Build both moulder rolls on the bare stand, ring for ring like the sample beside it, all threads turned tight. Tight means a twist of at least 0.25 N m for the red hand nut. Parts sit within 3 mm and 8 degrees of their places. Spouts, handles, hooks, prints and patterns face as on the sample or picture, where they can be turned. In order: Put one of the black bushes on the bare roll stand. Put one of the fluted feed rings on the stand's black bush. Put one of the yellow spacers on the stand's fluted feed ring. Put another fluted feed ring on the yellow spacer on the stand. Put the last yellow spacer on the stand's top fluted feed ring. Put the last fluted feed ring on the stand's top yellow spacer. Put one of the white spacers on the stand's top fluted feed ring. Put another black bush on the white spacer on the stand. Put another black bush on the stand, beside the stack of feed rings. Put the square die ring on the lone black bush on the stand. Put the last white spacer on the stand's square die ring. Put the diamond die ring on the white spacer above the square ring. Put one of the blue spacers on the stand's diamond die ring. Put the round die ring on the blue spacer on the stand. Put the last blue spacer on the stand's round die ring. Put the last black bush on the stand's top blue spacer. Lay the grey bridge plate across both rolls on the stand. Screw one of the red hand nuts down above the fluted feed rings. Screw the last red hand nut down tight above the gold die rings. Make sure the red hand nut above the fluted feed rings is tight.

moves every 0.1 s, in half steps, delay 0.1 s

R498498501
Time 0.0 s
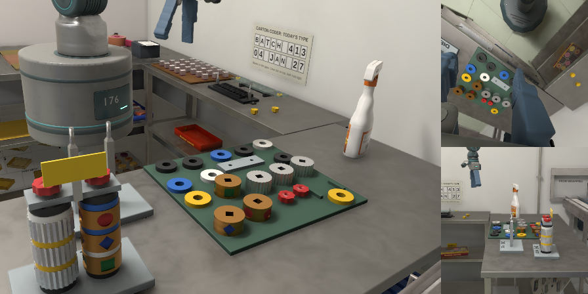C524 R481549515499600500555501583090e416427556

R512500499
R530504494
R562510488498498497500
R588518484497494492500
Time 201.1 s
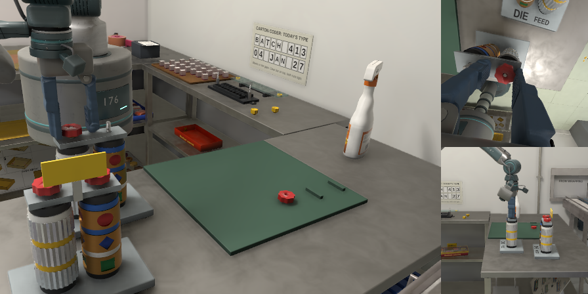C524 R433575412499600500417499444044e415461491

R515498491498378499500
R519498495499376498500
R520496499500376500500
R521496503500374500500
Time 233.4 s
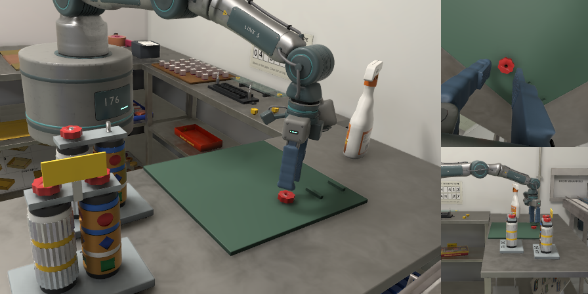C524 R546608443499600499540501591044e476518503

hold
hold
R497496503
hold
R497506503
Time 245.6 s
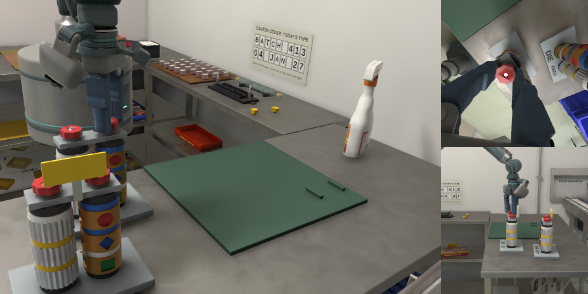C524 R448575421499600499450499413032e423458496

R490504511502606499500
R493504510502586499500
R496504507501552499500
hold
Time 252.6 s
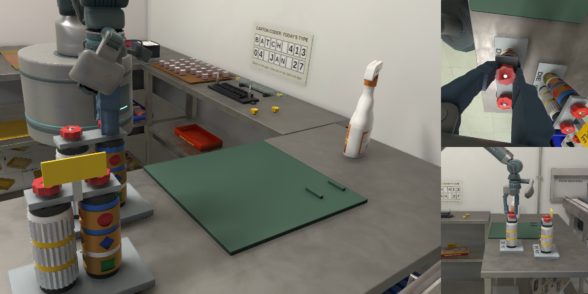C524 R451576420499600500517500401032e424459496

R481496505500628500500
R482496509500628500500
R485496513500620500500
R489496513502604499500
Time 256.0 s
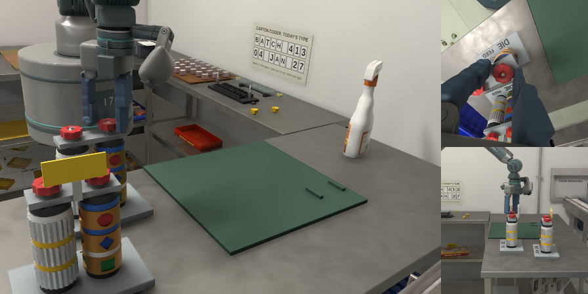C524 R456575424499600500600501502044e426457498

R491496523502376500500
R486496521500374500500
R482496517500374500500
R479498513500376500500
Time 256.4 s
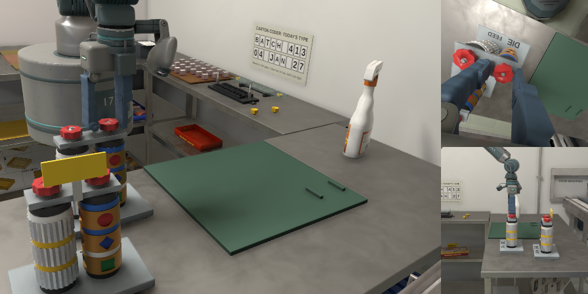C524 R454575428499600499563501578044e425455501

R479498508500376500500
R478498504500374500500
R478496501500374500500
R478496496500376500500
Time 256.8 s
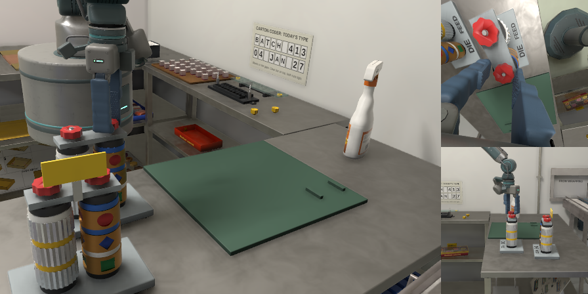C524 R449575429500600499470500595044e423453501

R482496492500376500500
R485498487499374502500
R491498486499392501500
R500498490500424500500
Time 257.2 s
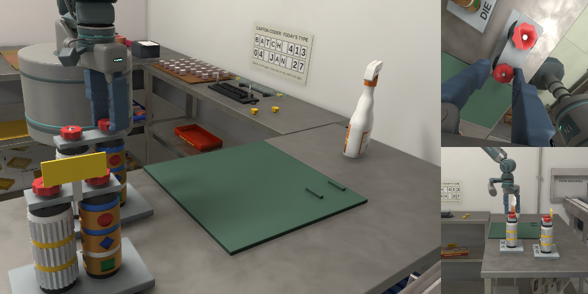C524 R447575427500600500413500549044e421454499

R504496494500458500500
hold
R502496501498496501478
hold
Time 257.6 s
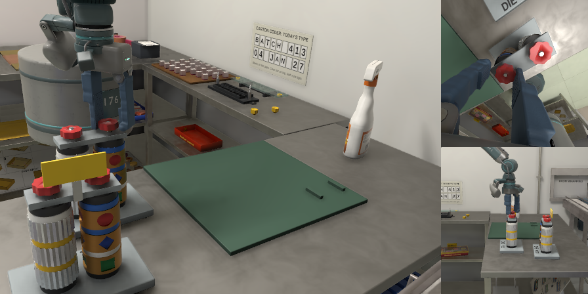C524 R447575425500600500403500524044e422455499

hold
R500496502
hold
hold
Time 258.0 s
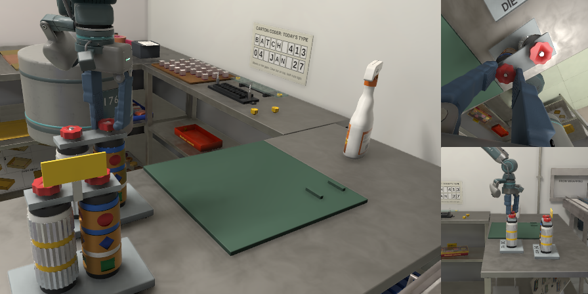C524 R447575425500600500403499524032e422455499

R501496504500518500500
R504496507500548500500
R505496511500582500500
R510496513500610500500
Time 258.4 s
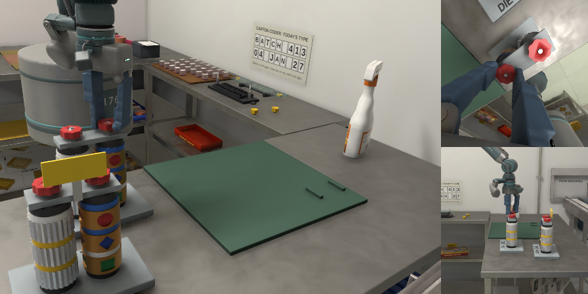C524 R447575426499600500410499543032e422455499

R513496513500624500500
R515496511500630500500
R517496507500630500500
R518496503500630500500
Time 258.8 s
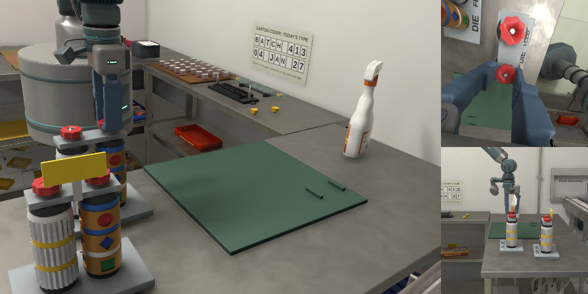C524 R450575428499600500484500599032e423454500

R516496499500628500500
R516496497500628500500
R512496492500628500500
R510496490500630500500
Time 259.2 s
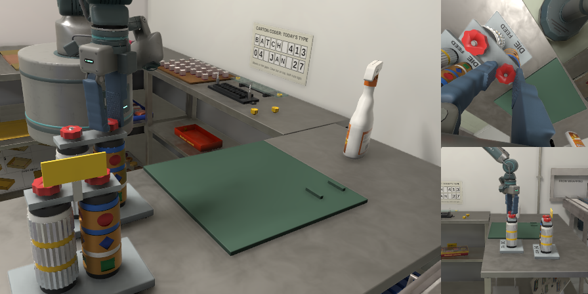C524 R453575427499600500558500581032e425455500

R508496488500630500500
R505496486500628500500
R501496487500628500500
R496496487500628500500
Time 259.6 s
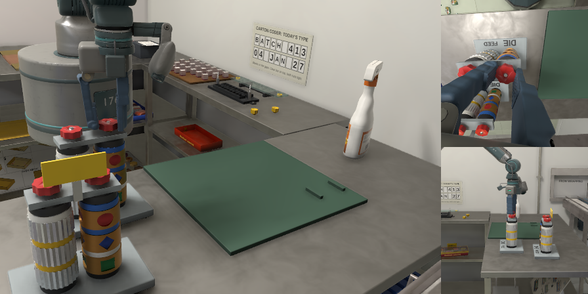C524 R455576424499600500600501494032e426458498

R493496488500630500500
R491496490500630500500
R486496492500628500500
R485496495500628500500
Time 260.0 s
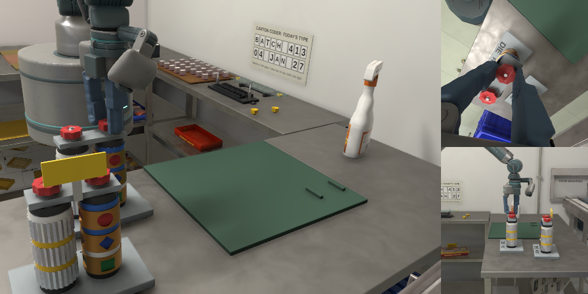C524 R453576421499600500558500418032e425459496

R484496498500628500500
R484496502500630500500
R485496506500630500500
R484498509500630500500
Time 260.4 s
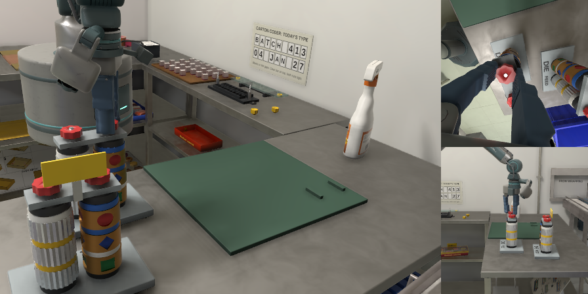C524 R450576420499600500483500401032e423458496

R487496512500620500500
R491496512500602500500
R495496510500572500500
R498496506500536500500
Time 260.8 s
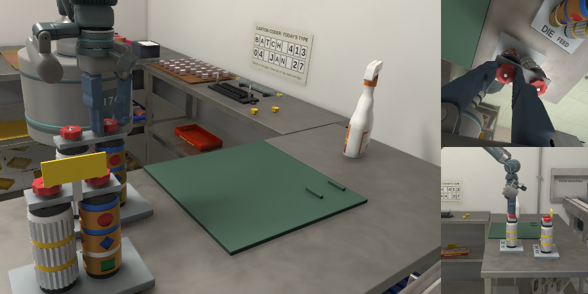C524 R447576422499600500419499441032e422457497

hold
hold
R501496503500500500512
hold
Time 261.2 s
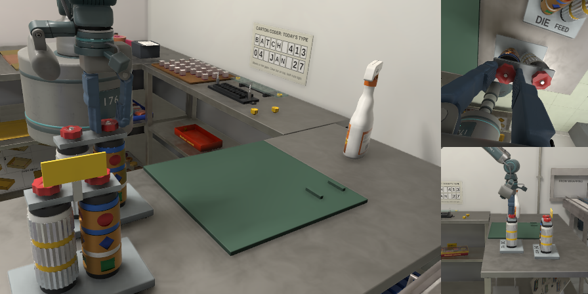C524 R447576422499600500414499449032e422457497

hold
hold
R502496501500496500500
R499498497500482500500
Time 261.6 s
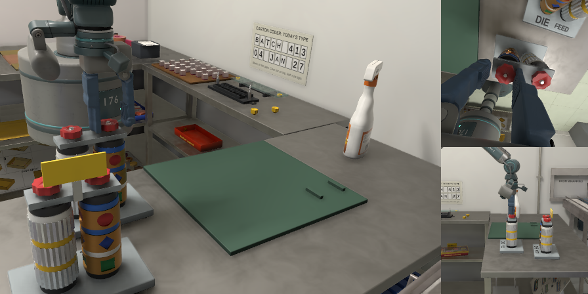C524 R447576422499600500414499449044e422457497

R499498495500464500500
R503498492500428500500
R510496490498396499500
R517498491499378499500
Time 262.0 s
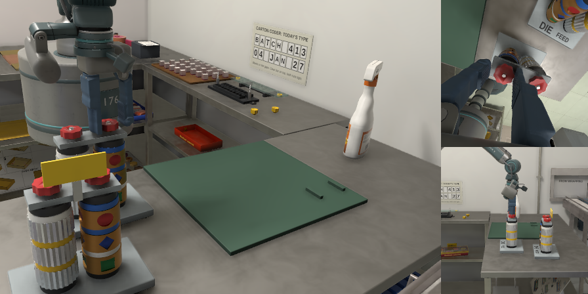C524 R448576420499600500437500423044e423459496

R521498496500376500500
R522496500500376500500
R521496505500374500500
R519496511500374500500
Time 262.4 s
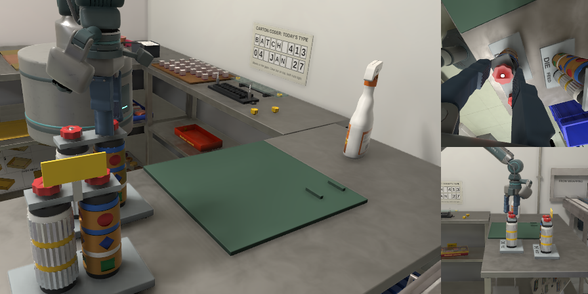C524 R452576419499600500517500401044e425460495

R517498513500374500500
R515496518501376498500
R511496521500376497500
R508496524499376498500
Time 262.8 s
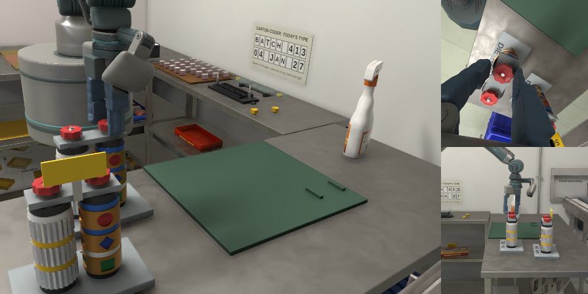C524 R456576422499600500591501460044e426459496

R502498525500374500500
R497498525500374500500
R492498524500376500500
R488496522500376500500
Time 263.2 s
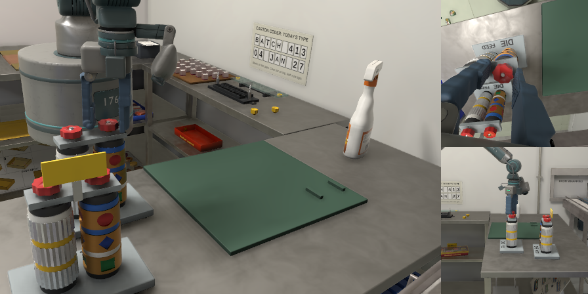C524 R456576426499600500594501534044e426456499

R484496519500376500500
R482498514500374500500
R479496512500376500500
R479496506500376500500
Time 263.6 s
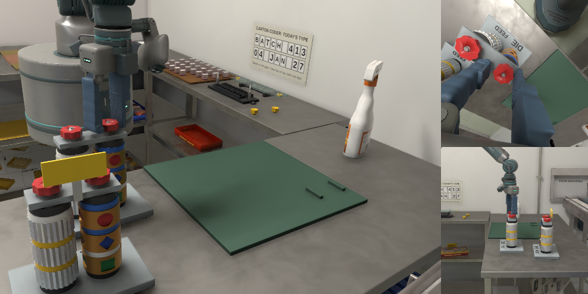C524 R453576429500600499535501594044e424454501

R478496503500376502500
R478498499500374502500
R481498494500374500500
R483498488500374500500
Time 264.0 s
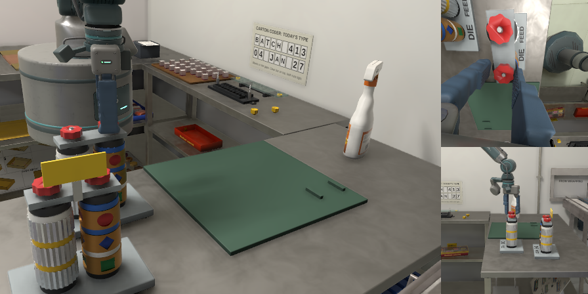C524 R449576429499600500451500587044e422454500

R486498485500380500500
R495498488499408501500
R502496492498442501500
R504496499500472500500
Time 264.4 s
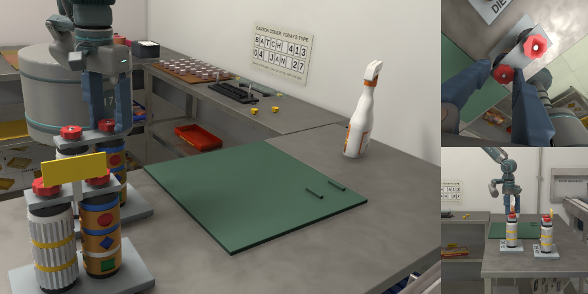C524 R447576426500600500405500532044e422455499

R502496501500490500478
hold
hold
hold
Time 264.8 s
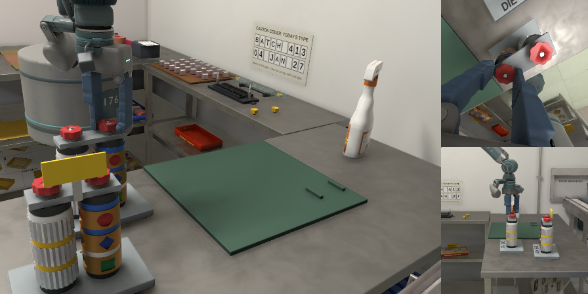C524 R447576425499600500403499524033e422455499

R500496502500506500500
R501496506500532500500
R505496509498566501500
R508496512500598500500
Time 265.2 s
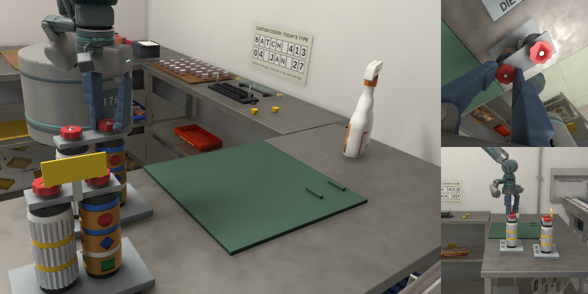C524 R447576426499600500407499537032e422455499

R511496513500618500500
R514496512497628500500
R516496509498630499500
R518496505500630500500
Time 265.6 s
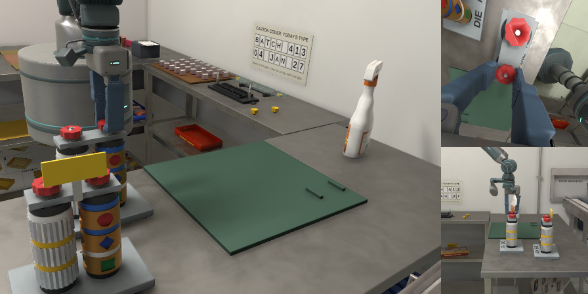C524 R449576428499600500463500593032e423454500

R516496500500628500500
R516496497498628500500
R515496493498628500500
R513496490500630500500
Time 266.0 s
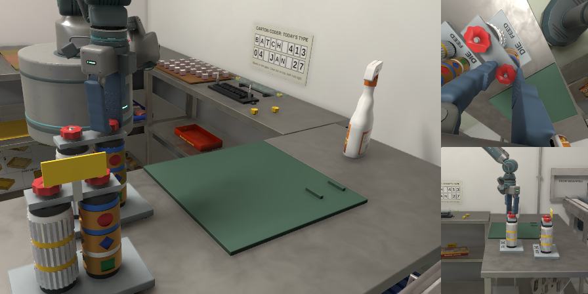C524 R453576428500600500549500587032e425455500

R509496489500628500500
R506496487499628502500
R503496486499628502500
R498496485500630500500
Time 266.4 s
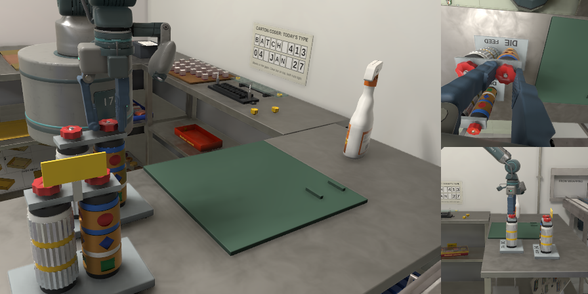C524 R455576425500600500599500516032e426457498

R495496486500628500500
R492496487500628502500
R489496489501628502500
R485496493500628500500
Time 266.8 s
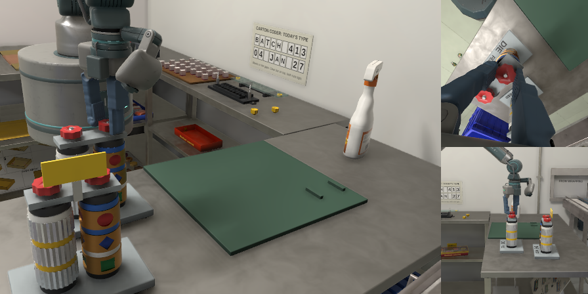C524 R454576421500600500574500433032e425459496

R484496497500628500500
R484496500502630501500
R482496503502630501500
R484496507500628500500
